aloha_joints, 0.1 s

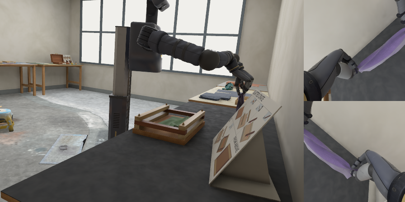R joints 72 28 -77 97 39 -90 80, 602 -100 1001, -1 0 -100, 96 -27 -1, 0, tips 15 37 123, 17 53 124, 7 45 63, -10 43 56, -22 41 51. L joints 78 29 -81 73 69 -55 17, 685 103 1002, -1 0 -100, -87 49 1, 0, tips 16 -41 123, 16 -55 125, 7 -45 62, -11 -43 56, -22 -42 51. Torso joints 760. Base. Camera 198 -1388 1160, -8 98 -19, 99 9 8
[1.364, 0.499, -1.414, 1.271, 1.204, -0.954, 0.305, 0.00, 0.016, -0.041, 0.123, 0.016, -0.055, 0.125, 0.007, -0.045, 0.062, -0.011, -0.043, 0.056, -0.022, -0.042, 0.051, 1.260, 0.488, -1.351, 1.691, 0.681, -1.568, 1.398, 0.00, 0.015, 0.037, 0.123, 0.017, 0.053, 0.124, 0.007, 0.045, 0.063, -0.010, 0.043, 0.056, -0.022, 0.041, 0.051, 0.760, 0.000, 0.000, 0.000]

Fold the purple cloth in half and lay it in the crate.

[1.350, 0.574, -1.416, 1.406, 1.166, -0.983, 0.393, 0.00, 0.017, -0.053, 0.117, 0.019, -0.038, 0.118, 0.007, -0.045, 0.063, -0.011, -0.044, 0.055, -0.022, -0.042, 0.051, 1.243, 0.498, -1.350, 1.768, 0.679, -1.603, 1.429, 0.00, 0.017, 0.053, 0.117, 0.019, 0.040, 0.119, 0.007, 0.045, 0.063, -0.010, 0.043, 0.055, -0.021, 0.041, 0.051, 0.760, 0.000, 0.000, 0.000]
